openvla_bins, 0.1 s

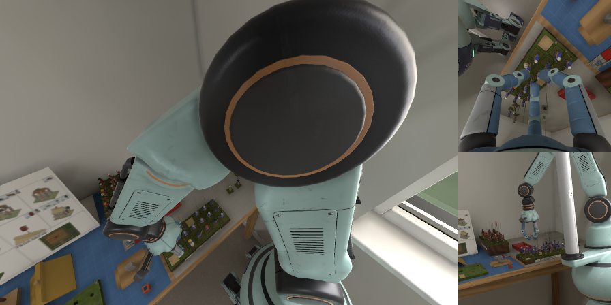R -175 293 496, 8 66 75, -73 -47 49, 20, tips 0 -18 146, 15 9 146, -15 9 147. Base. Head -41 46. Camera 698, 0 -70 -72

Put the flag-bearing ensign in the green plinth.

130 114 127 128 128 128 35 128 128 128 128 128 128 128 128 128 128 128 128 128 128
